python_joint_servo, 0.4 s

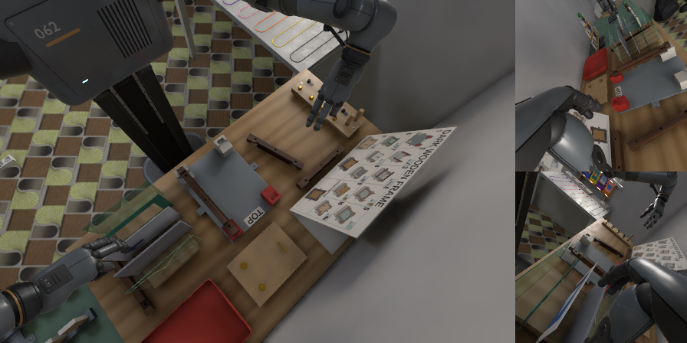R joints -7 64 9 124 104 -88 -63, 393 -302 220, 0 4 -100, -4 100 4, 85, tips 17 -5 124, 28 97 125, 6 97 125, -13 41 67. L joints -1 52 15 119 89 -93 -46, 450 344 245, 1 0 -100, -35 94 -1, 96, tips 17 13 122, 29 -106 123, 6 -107 125, -13 -40 67. Torso joints 757. Base. Camera 604 -61 805, -23 26 -94, 67 74 4
right.servo_j([-0.129, 1.110, 0.160, 2.156, 1.818, -1.541, -1.104])
right.gripper.move(0.085)
right.move_thumb(0.017, -0.005, 0.124)
right.move_index(0.028, 0.097, 0.125)
right.move_middle(0.006, 0.097, 0.125)
right.move_ring(-0.013, 0.041, 0.067)
left.servo_j([-0.018, 0.903, 0.269, 2.070, 1.549, -1.621, -0.811])
left.gripper.move(0.096)
left.move_thumb(0.017, 0.013, 0.122)
left.move_index(0.029, -0.106, 0.123)
left.move_middle(0.006, -0.107, 0.125)
left.move_ring(-0.013, -0.040, 0.067)
torso.move(0.757)
base.move(0.000, 0.000, 0.000)

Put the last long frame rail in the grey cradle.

right.servo_j([-0.153, 1.130, 0.238, 1.912, 1.856, -1.663, -1.342])
right.move_thumb(0.017, -0.004, 0.124)
left.servo_j([-0.017, 0.903, 0.268, 2.070, 1.548, -1.621, -0.811])
